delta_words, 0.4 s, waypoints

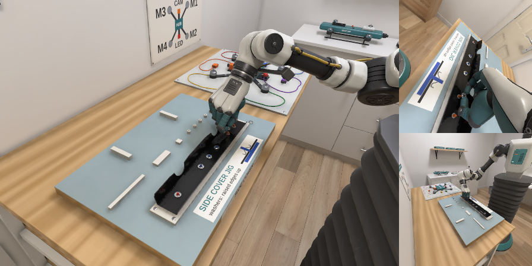R 88 409 556, -6 100 5, -60 0 -80, 2, tips 18 35 107, 19 58 108, 7 45 62, -10 43 56, -22 42 51. Base. Camera 459, 2 61 80, 100 -4 0

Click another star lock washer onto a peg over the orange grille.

R down 2 tipaway 0 close 2t501506497i501494497m500499500r501500500l501499501 B500500500
